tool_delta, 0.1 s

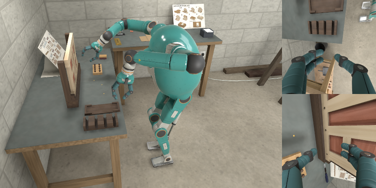R -409 739 1562, -71 69 -12, -67 -72 -15, 61, tips 0 -40 145, 12 39 147, -12 39 147. L -103 682 960, -27 96 -6, 95 28 16, 27, tips 0 23 146, 12 -22 147, -12 -22 147. Base. Camera 1703, 1 57 82, 100 -1 0

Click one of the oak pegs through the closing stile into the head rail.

R474463516528500500501t500500500i500500500m500500500 L500500500500500500501t500501500i500500500m500500500 B500500500
